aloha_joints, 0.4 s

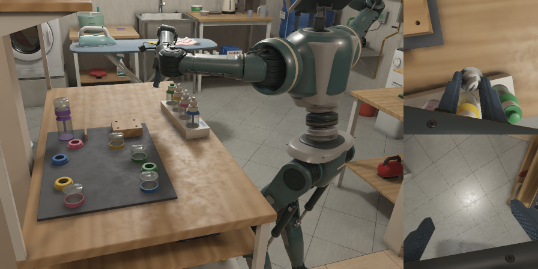R joints -1 113 24 99 -62 107 -161, 346 -436 350, 0 0 -100, 0 100 0, 110. L joints 89 43 -83 83 -103 95 81, 565 284 162, 16 14 -98, 69 -73 1, 26. Torso joints 417. Base. Camera -602 1170 639, 64 -63 -44, -69 -72 3
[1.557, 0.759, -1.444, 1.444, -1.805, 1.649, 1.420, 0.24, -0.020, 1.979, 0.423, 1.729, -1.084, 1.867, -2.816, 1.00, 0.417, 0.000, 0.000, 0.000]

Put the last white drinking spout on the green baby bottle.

[1.607, 0.525, -1.426, 1.359, -1.787, 1.729, 1.557, 0.15, -0.019, 1.978, 0.423, 1.730, -1.083, 1.867, -2.816, 1.00, 0.417, 0.000, 0.000, 0.000]
